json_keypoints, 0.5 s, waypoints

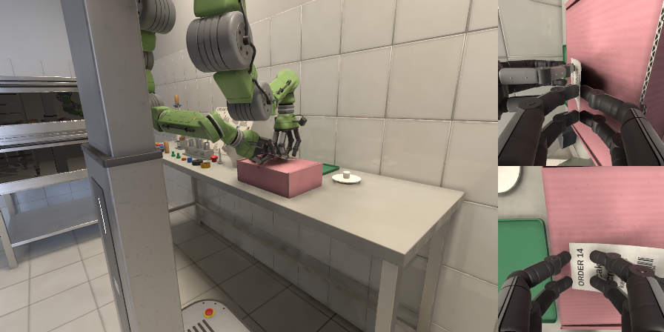R 448 -28 109, 2 0 -100, -100 0 -2, 22, tips 18 -19 147, 18 19 146, -18 19 147, -18 -19 147. L 369 -10 114, 88 -1 -48, -48 0 -88, 0, tips 18 4 145, 18 -8 146, -18 -8 145, -18 4 145. Base. Camera -258 -660 315, 61 75 -26, 77 -64 -4
{"right": {"points": [445.5, -27.2, 228.6, 469.0, -27.9, 109.0, 426.8, -27.7, 108.2], "thumb": [18.4, -19.3, 146.6], "index": [18.4, 18.9, 146.2], "middle": [-18.4, 19.1, 146.6], "ring": [-18.4, -19.4, 146.5]}, "left": {"points": [263.6, -8.8, 172.4, 363.8, -9.6, 105.7, 373.5, -9.6, 123.2], "thumb": [18.1, 3.6, 145.3], "index": [18.4, -8.2, 145.7], "middle": [-18.4, -7.8, 145.1], "ring": [-18.4, 4.2, 145.0]}, "base": [0.0, 0.0, 0.000]}

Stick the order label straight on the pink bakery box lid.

{"right": {"points": [444.3, -27.3, 216.5, 468.2, -27.4, 97.0, 425.7, -27.3, 96.0], "thumb": [18.4, -18.9, 146.3], "index": [18.4, 19.3, 146.9], "middle": [-18.4, 19.7, 146.8], "ring": [-18.4, -19.8, 146.7]}, "left": {"points": [263.9, -8.3, 172.9, 363.9, -9.4, 105.8, 373.6, -9.4, 123.3], "thumb": [18.1, -1.8, 142.8], "index": [18.4, 3.4, 140.5], "middle": [-18.4, 2.9, 140.1], "ring": [-18.4, -2.4, 142.1]}, "base": [0.1, -0.2, 0.000]}
